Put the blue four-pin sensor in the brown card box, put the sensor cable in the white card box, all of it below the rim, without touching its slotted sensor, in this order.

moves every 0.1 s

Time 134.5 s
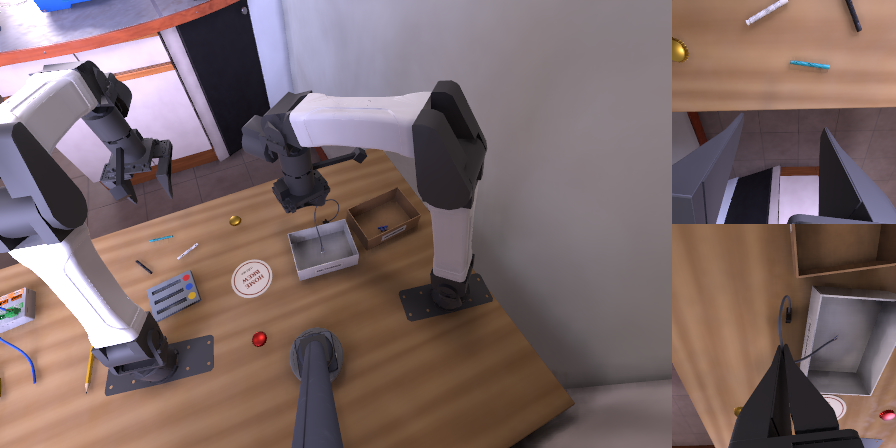C557 R488634352501600499558499419003 L393630353501600498402500478075

R500488500
R499477500501500501500
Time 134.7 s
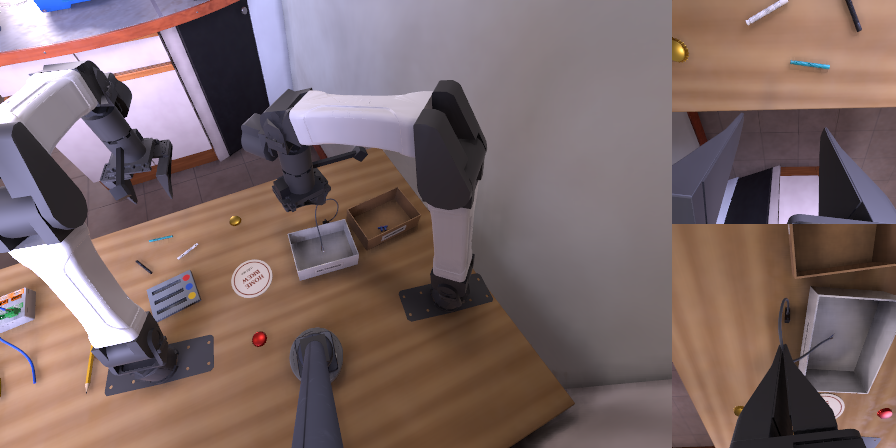C557 R488632352502600499558498419001 L393630353501600498402500478075

R498467501502500504500
R498461501504502508500
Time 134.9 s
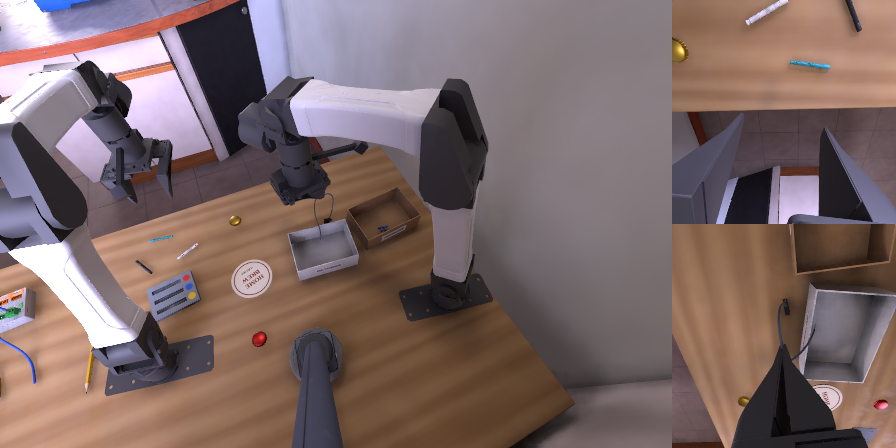C557 R488627352501600500558499419000 L393630353501600498402500478075

R497458500506507513500
R497457499507514517500
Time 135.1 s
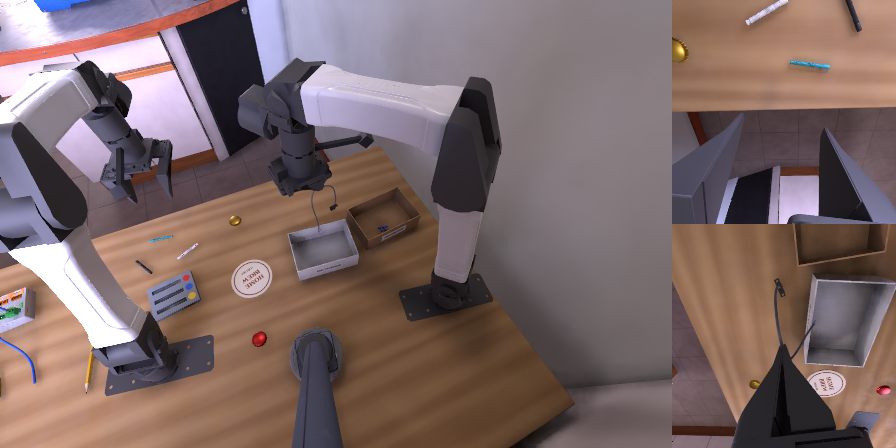C557 R487618353491599505553509416000 L393630353501600498402500478075

R498462495508518517500
R499468491509520517500
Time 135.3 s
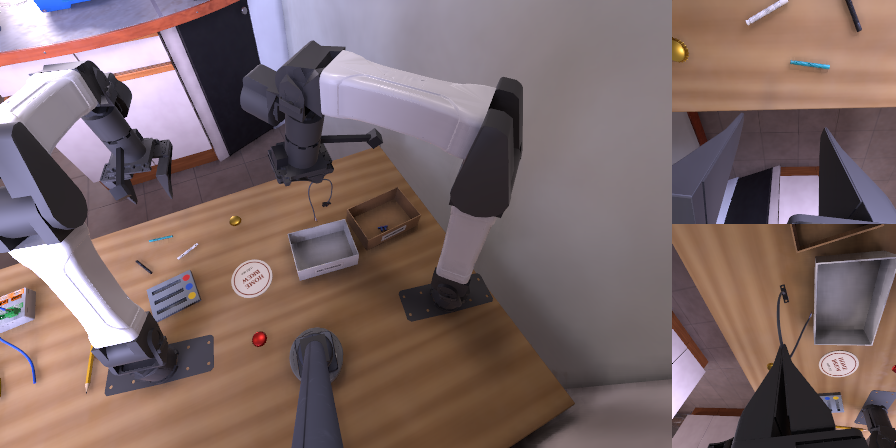C557 R486612352481597512540519410000 L393630353501600498402500478075

R501477486510522515500
R503486479510523513500
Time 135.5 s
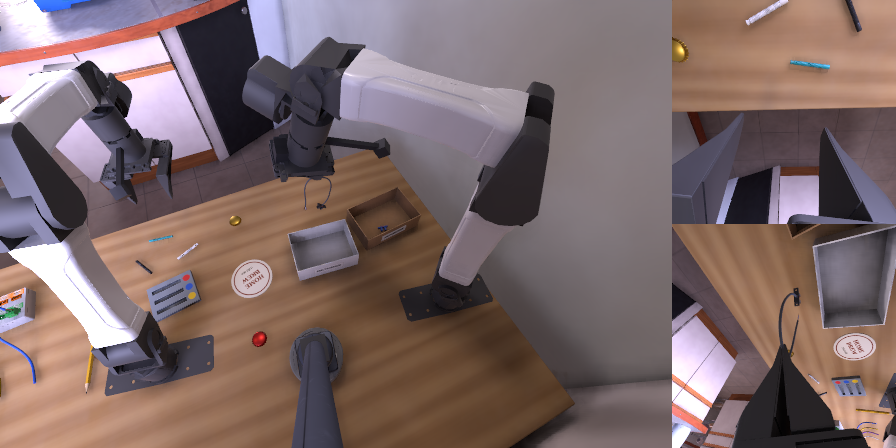C557 R487608348474594522523528407000 L393630353501600498402500478075

R503493475510524510500
R504498474508524507500
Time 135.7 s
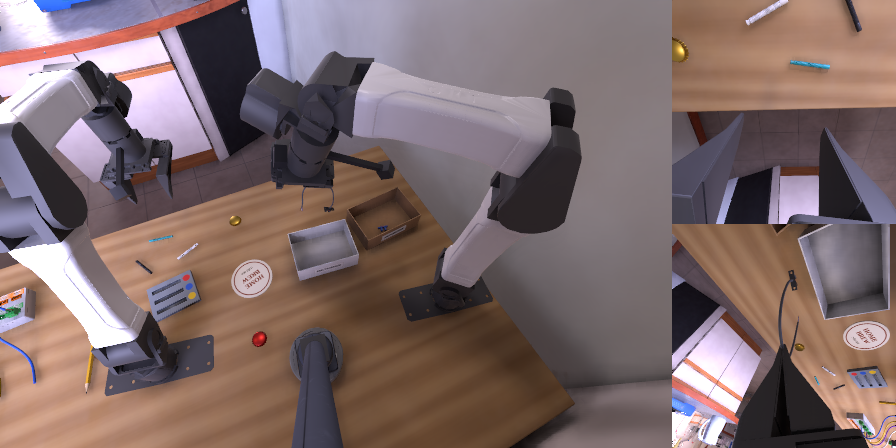C557 R487607343473591532506535406000 L393630353501600498402500478075

R505501471505526504500
R506502470502526502500
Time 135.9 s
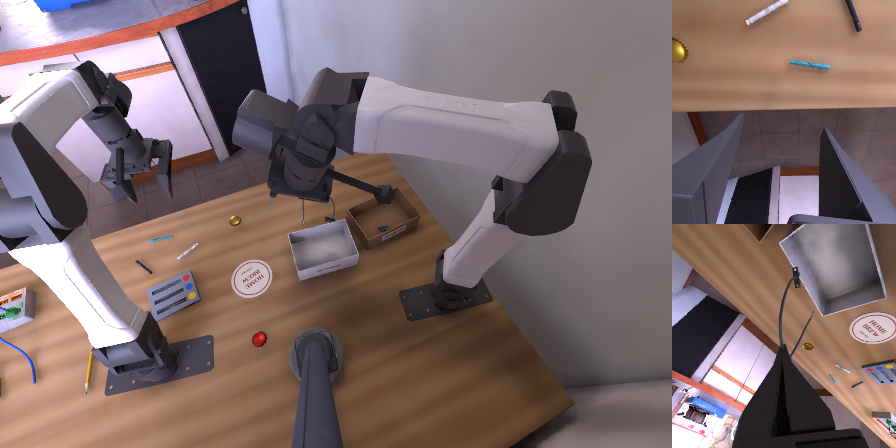C557 R488607338476589539489537408000 L393630353501600498402500478075

R507503471500523500500
R504503475499518499500
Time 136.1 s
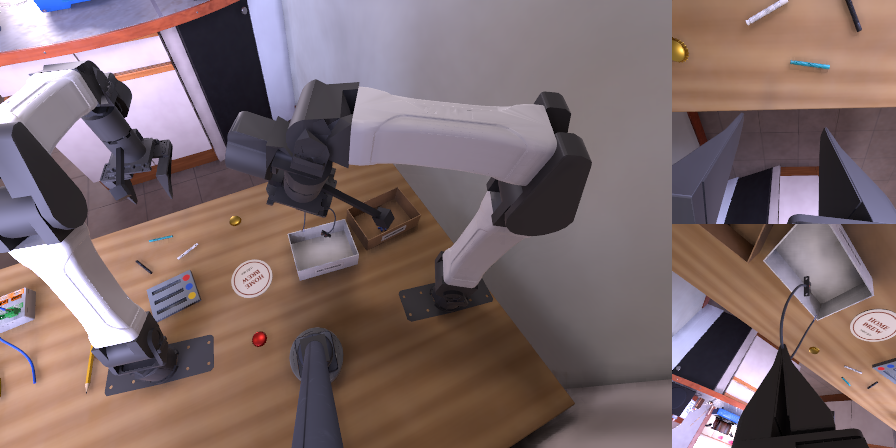C557 R489608332483590541476536410000 L393630353501600498402500478075

R501502481500512499500
R500501487500508499500
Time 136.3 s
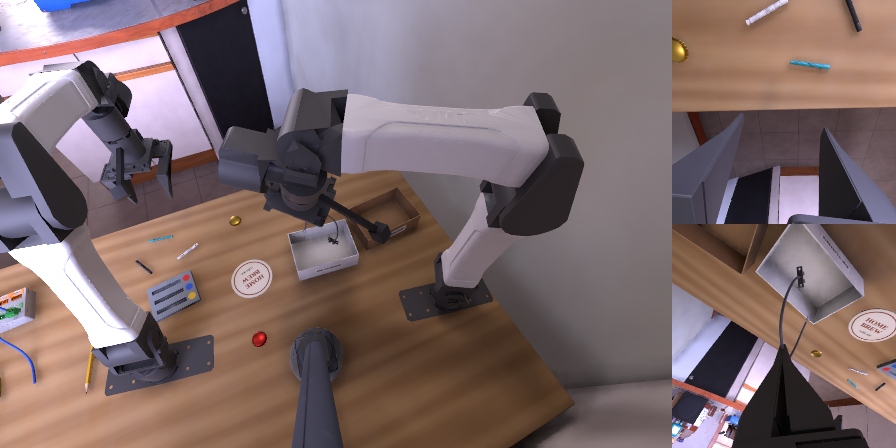C557 R489608329485590542470536412000 L393630353501600498402500478075

R500500494
hold
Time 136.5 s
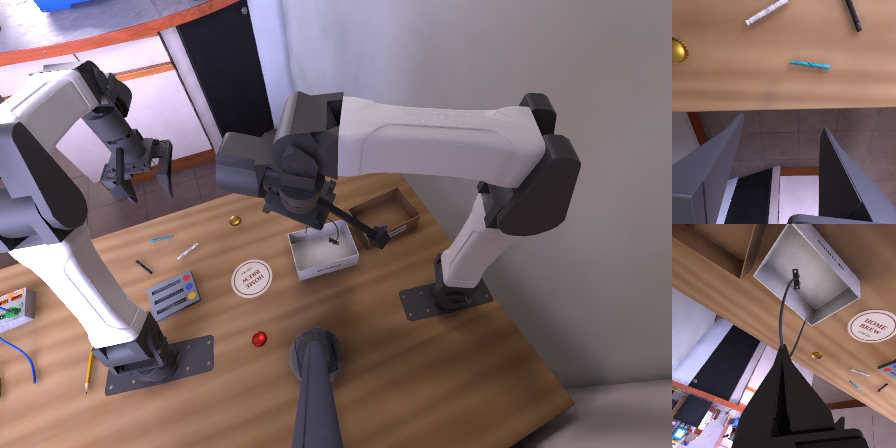C557 R490609327487590542468536412000 L393630353501600498402500478075

hold
hold
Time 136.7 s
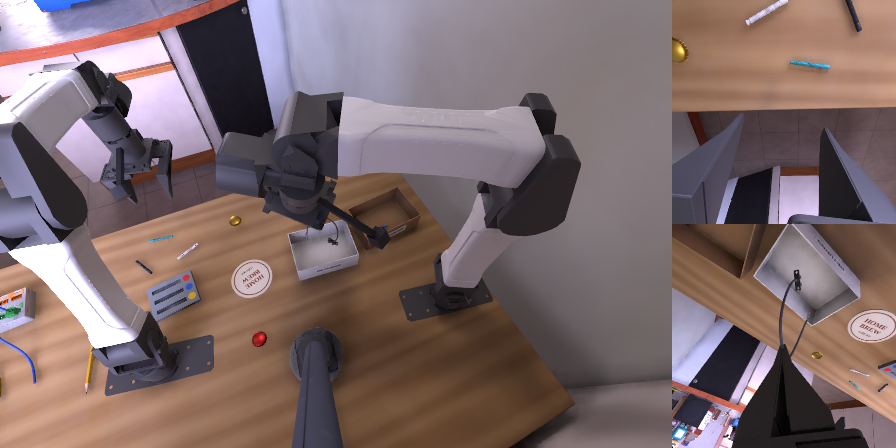C557 R490609327487590542468536412000 L393630353501600498402500478075

hold
hold
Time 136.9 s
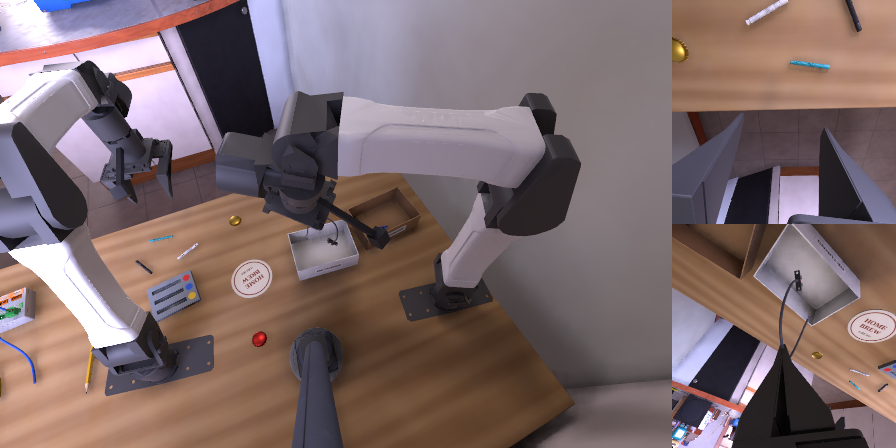C557 R490609327487590542468536412000 L393630353501600498402500478075

hold
hold
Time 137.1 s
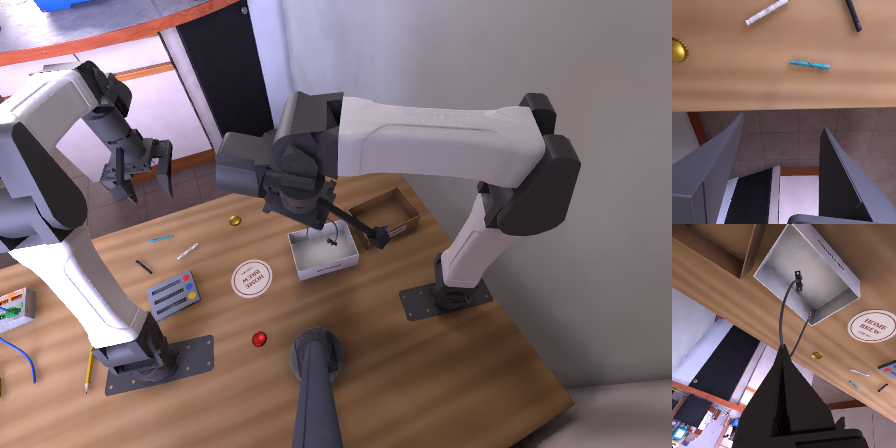C557 R490609327487590542468536412000 L393630353501600498402500478075

hold
hold
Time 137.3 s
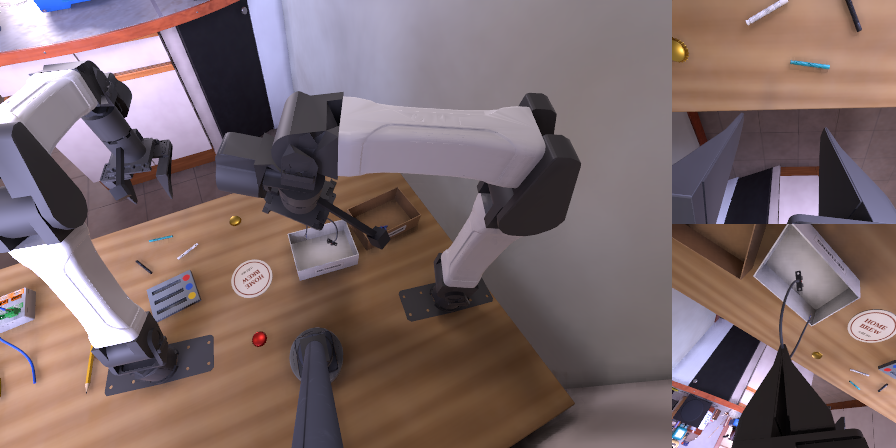C557 R490609327487590542468536412000 L393630353501600498402500478075

hold
hold
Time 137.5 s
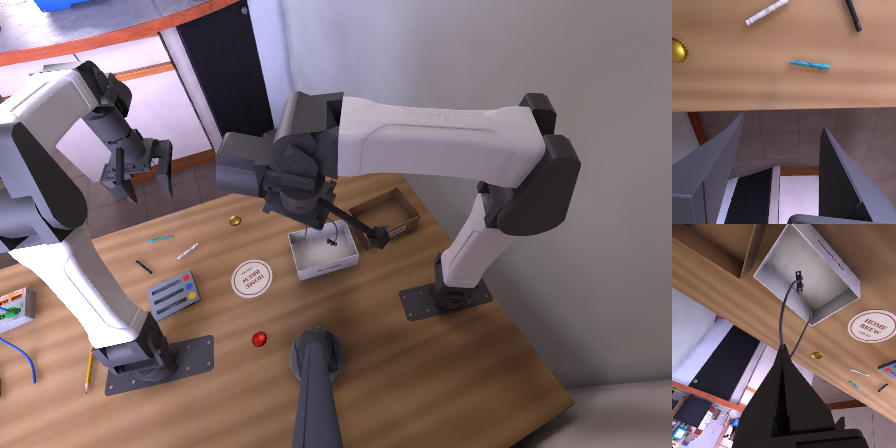C557 R490609327487590542468536412000 L393630353501600498402500478075

hold
hold
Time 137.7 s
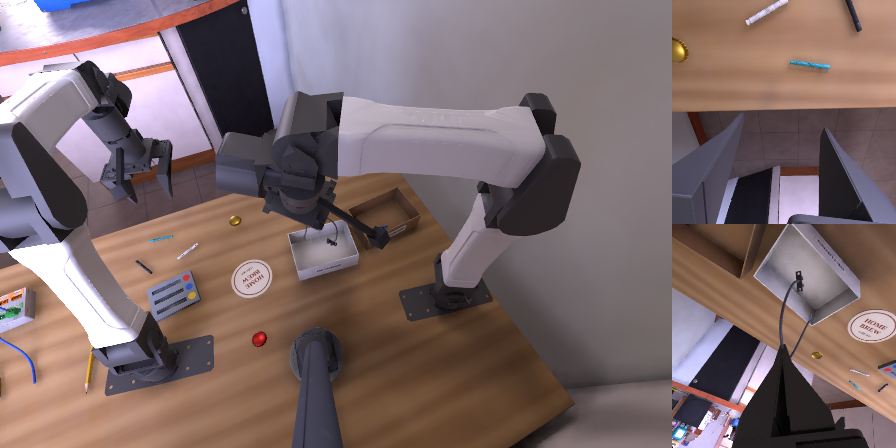C557 R490609327487590542468536412000 L393630353501600498402500478075

hold
hold
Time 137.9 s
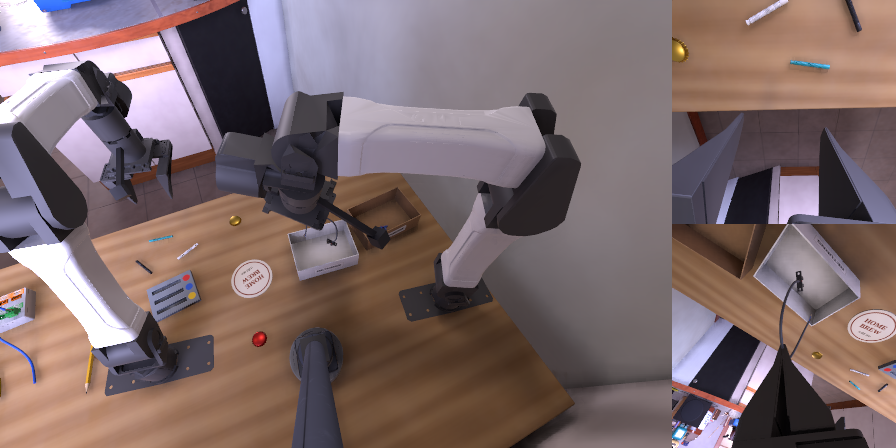C557 R490608327487590542468536412000 L393630353501600498402500478075

hold
hold
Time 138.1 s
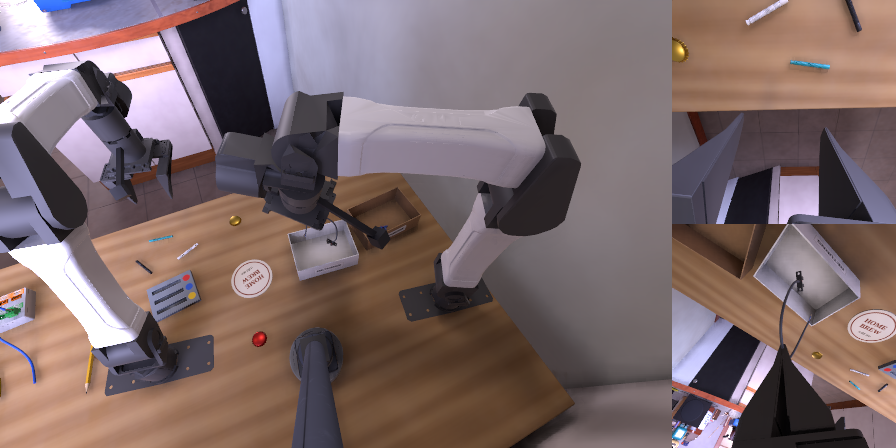C557 R490608327487590542468536412000 L393630353501600498402500478075

hold
hold
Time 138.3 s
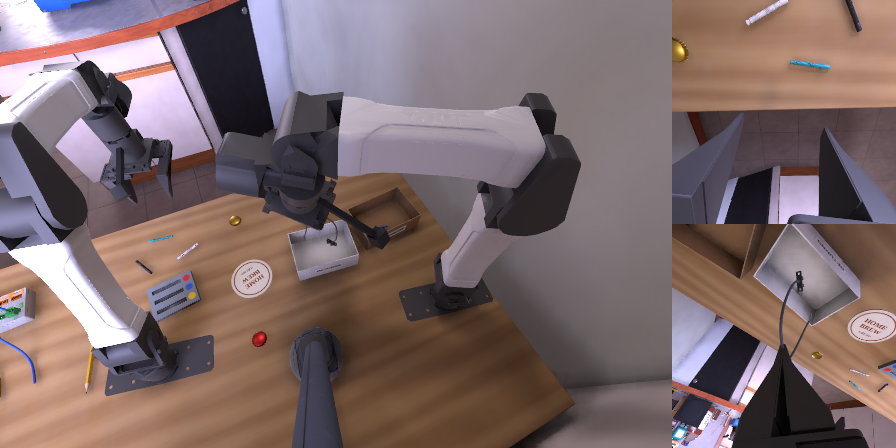C557 R490608327487590542468536412000 L393630353501600498402500478075

hold
hold
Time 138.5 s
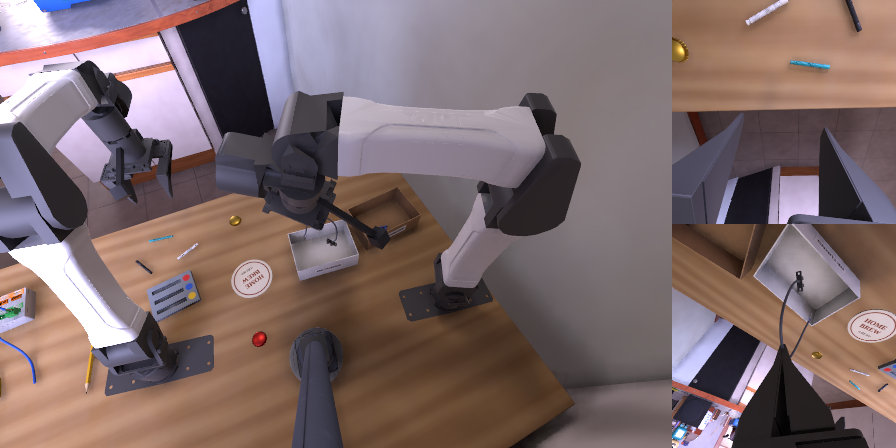C557 R490608327487590542468536412000 L393630353501600498402500478075

hold
hold
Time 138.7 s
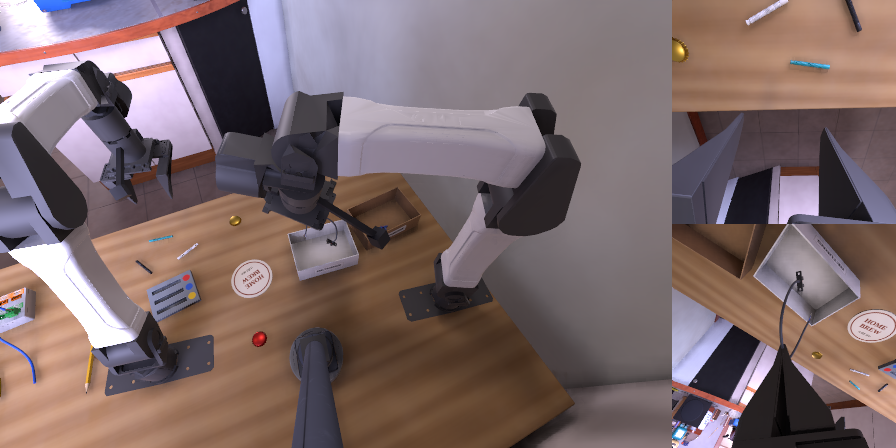C557 R490608327487590542468536412000 L393630353501600498402500478075

hold
hold
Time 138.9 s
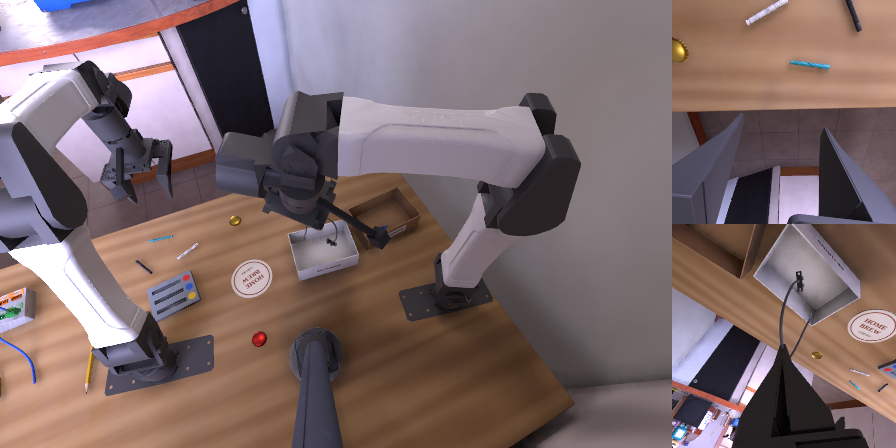C557 R490608327487590542468536412000 L393630353501600498402500478075

hold
hold
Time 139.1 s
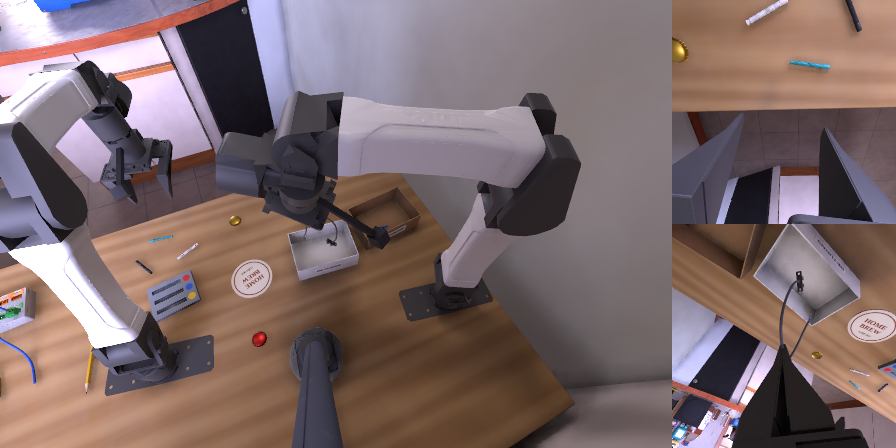C557 R490608327487590542468536412000 L393630353501600498402500478075

hold
hold
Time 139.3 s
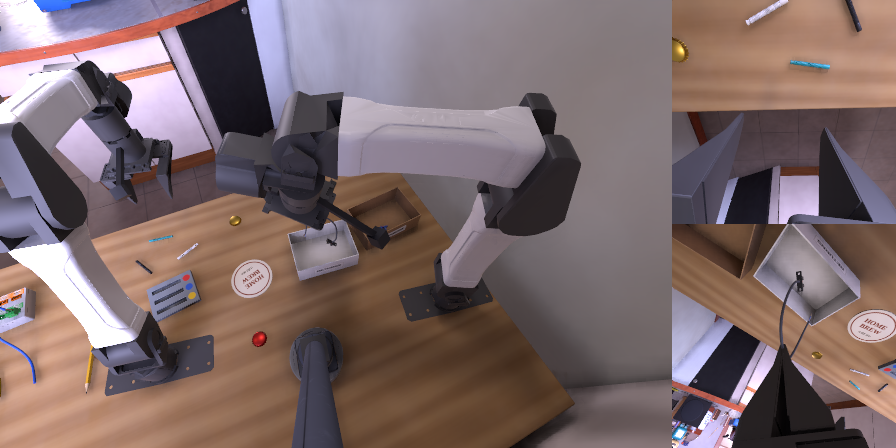C557 R490608327487590542468536412000 L393630353501600498402500478075

hold
hold
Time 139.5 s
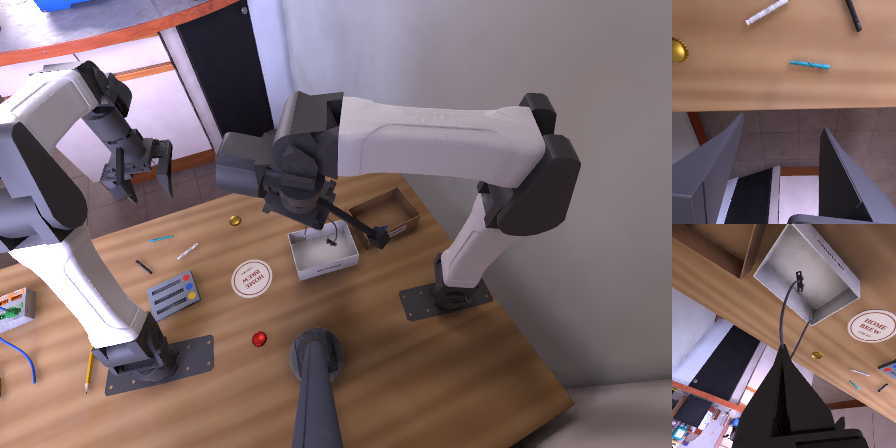C557 R490608327487590542468536412000 L393630353501600498402500478075

hold
hold
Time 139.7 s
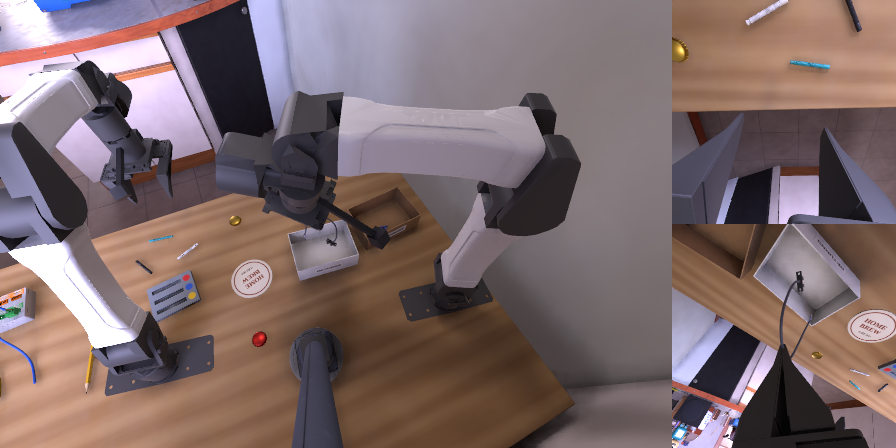C557 R490608327487590542468536412000 L393630353501600498402500478075

hold
hold
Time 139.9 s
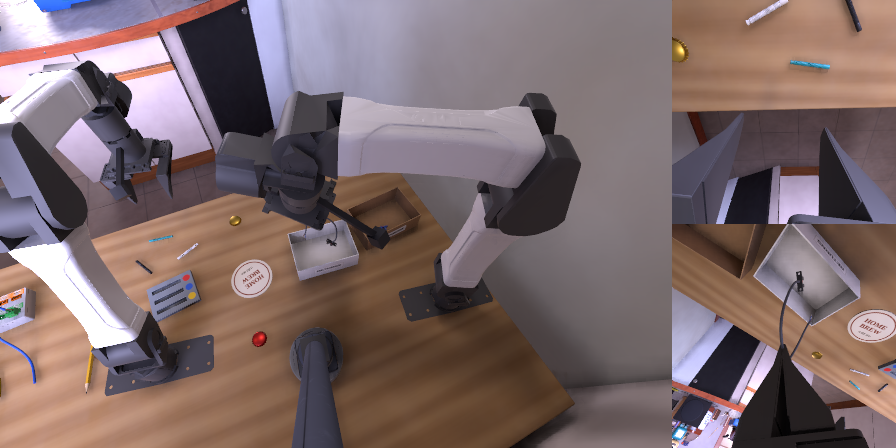C557 R490608327487590542468536412000 L393630353501600498402500478075

hold
hold
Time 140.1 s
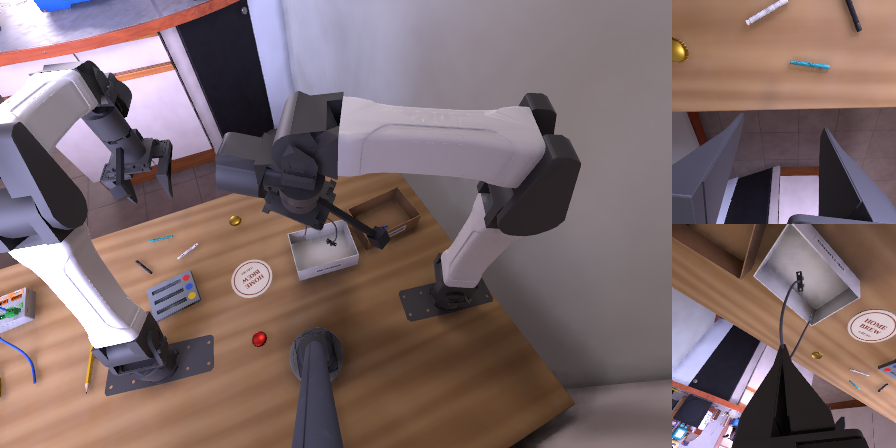C557 R490608327487590542468536412000 L393630353501600498402500478075

hold
hold
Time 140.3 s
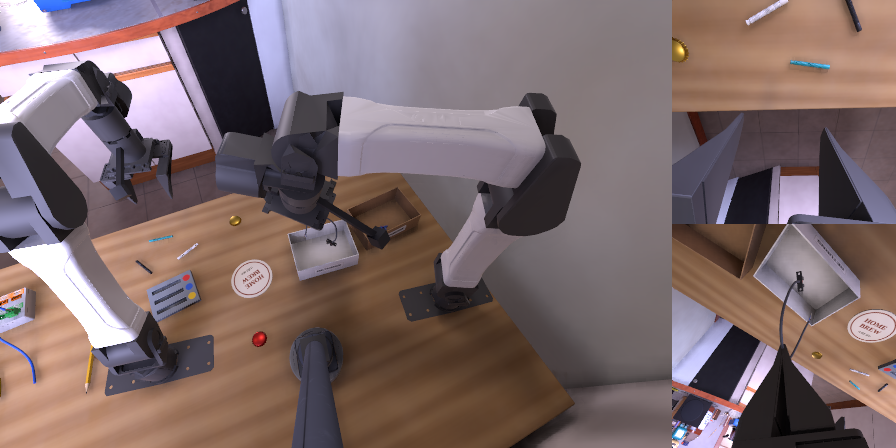C557 R490608327487590542468536412000 L393630353501600498402500478075

hold
hold
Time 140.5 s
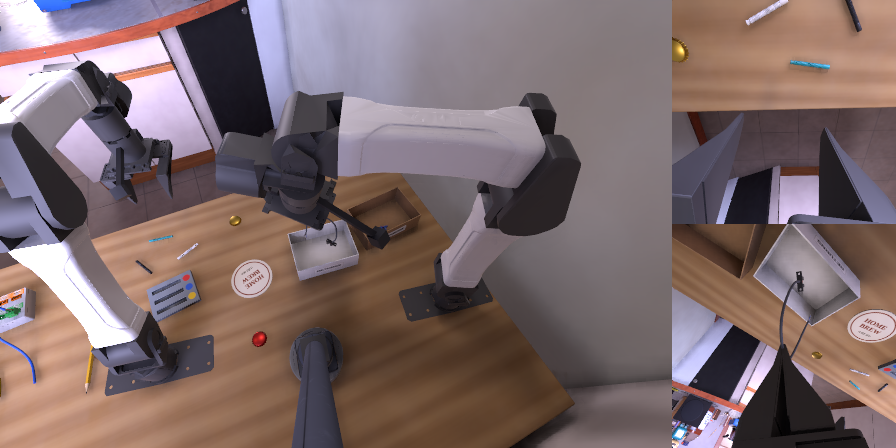C557 R490608327487590542468536412000 L393630353501600498402500478075

hold
hold
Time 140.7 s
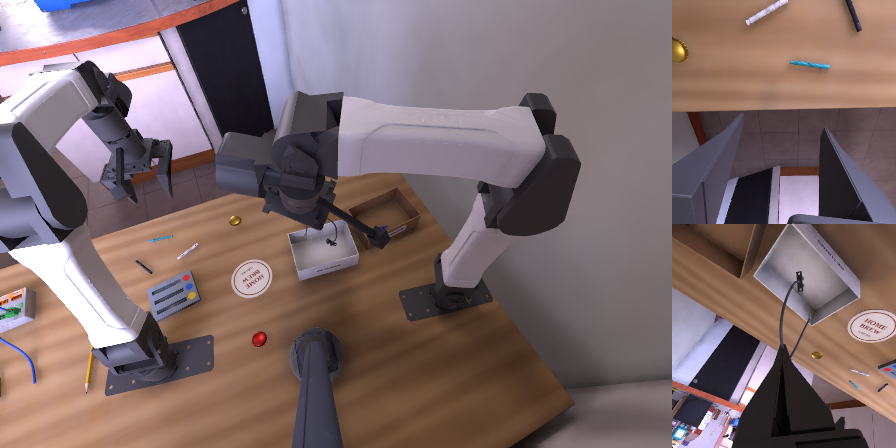C557 R490608327487590542468536412000 L393630353501600498402500478075

hold
hold
